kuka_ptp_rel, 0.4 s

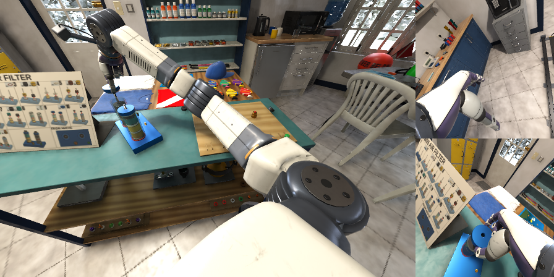R joints 89 17 -49 56 49 -85 39, 760 -142 214, 4 21 -98, 99 -13 1, 35, tips 15 13 124, 15 80 126, 6 45 63, -10 42 56, -22 42 51. L joints 83 135 -59 105 67 -98 61, 101 731 205, 0 0 -100, 12 -99 0, 96, tips 15 12 123, 21 -106 124, 4 -106 125, -13 -107 122, -28 -104 102. Torso joints 531. Base. Head -43 44. Camera 110 -56 446, 53 -49 -69, -68 -73 0

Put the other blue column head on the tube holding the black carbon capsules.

R: PTP_REL {A1 -2.71, A2 1.04, A3 -0.09, A4 2.68, A5 -0.67, A6 0.95, A7 1.10}
R: GRIP(19.7)
